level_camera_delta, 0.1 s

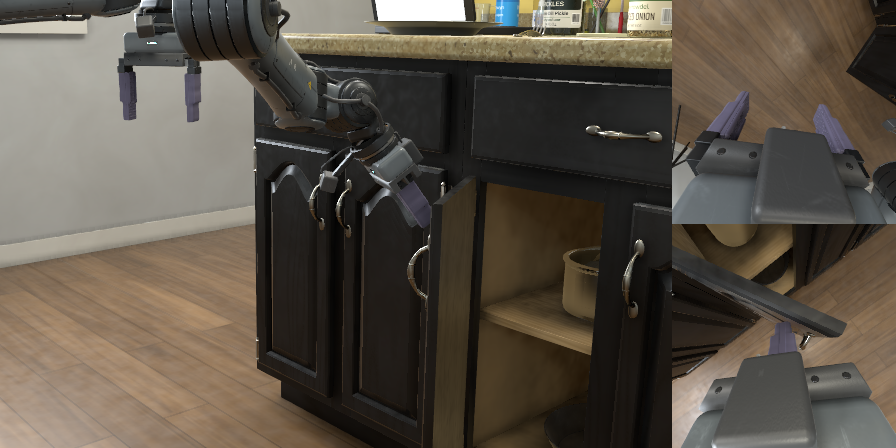R 138 270 1210, 58 80 15, 25 0 -97, 0. L -273 127 1290, 0 100 0, 98 0 -18, 94. Base. Camera 919, 0 23 97, 100 -1 0

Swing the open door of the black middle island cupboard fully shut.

R540500488503487493500 L500500501500500500500 B500500500
